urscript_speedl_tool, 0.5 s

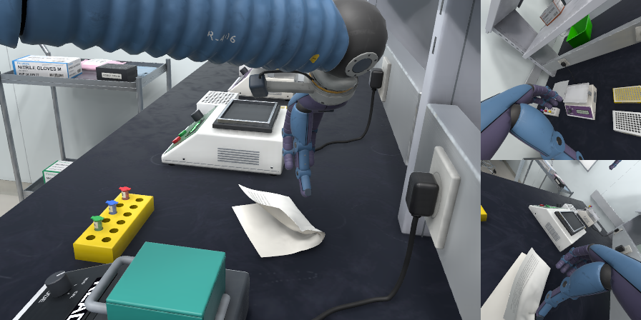R 96 284 603, 0 100 -1, -8 1 100, 76, tips 15 -5 142, 23 87 142, 6 87 142, -11 87 137. L -121 -1 1250, 0 100 0, -82 0 -57, 116, tips 15 27 139, 23 -111 142, 6 -111 142, -10 -112 137. Camera 373, 1 40 92, 100 -2 0

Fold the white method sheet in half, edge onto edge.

speedl(in_tool([-0.021, -0.013, 0.070, -0.03, -0.01, -0.41]), a=5) # right
rq_move(88) # right
set_thumb([0.000, 0.000, 0.000]) # right
set_index([0.000, 0.000, 0.000]) # right
set_middle([0.000, 0.000, 0.000]) # right
set_ring([0.000, 0.000, 0.000]) # right
speedl(in_tool([0.000, 0.001, 0.000, 0.00, 0.00, 0.00]), a=5) # left
rq_move(0) # left
set_thumb([0.000, 0.000, 0.000]) # left
set_index([0.000, 0.000, 0.000]) # left
set_middle([0.000, 0.000, 0.000]) # left
set_ring([0.000, 0.000, 0.000]) # left
